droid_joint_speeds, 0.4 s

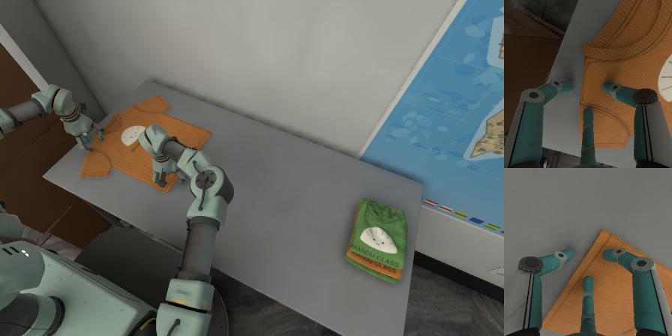R joints 94 -13 -104 65 -109 94 139, 482 156 19, 0 0 -100, 0 100 0, 51, tips 0 -34 147, 29 17 147, -29 17 146. L joints 106 67 -122 75 -105 89 -51, 479 554 18, 0 0 -100, 87 -50 0, 52, tips 0 34 147, 29 -17 146, -30 -17 147. Torso joints 210. Base. Camera 153 -308 888, 49 21 -85, 43 -90 3

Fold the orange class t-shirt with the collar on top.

[-0.02, -0.01, -0.01, -0.01, -0.01, -0.01, 0.00, 0.64, 0.000, 0.000, 0.000, 0.000, 0.000, 0.000, 0.000, 0.000, 0.000, -0.04, 0.00, 0.01, -0.01, 0.01, -0.04, 0.01, 0.63, 0.000, 0.000, 0.000, 0.000, 0.000, 0.000, 0.000, 0.000, 0.000, 0.000, 0.000, 0.000, 0.000]
